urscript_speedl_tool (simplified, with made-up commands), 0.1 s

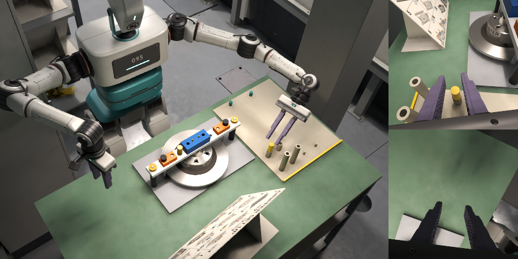R -266 1200 706, 0 100 0, -77 0 64, 45. L 353 1286 954, -50 64 -58, -75 0 66, 31. Base. Camera 1414, 3 79 61, 100 -3 0

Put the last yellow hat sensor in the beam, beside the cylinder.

right: speedl(in_tool([0.000, 0.000, 0.000, 0.00, 0.00, 0.00]), a=5)
right: rq_move(165)
left: speedl(in_tool([-0.027, 0.001, 0.024, 0.00, 0.00, 0.00]), a=5)
left: rq_move(192)
set_base([0.000, 0.000, 0.00])
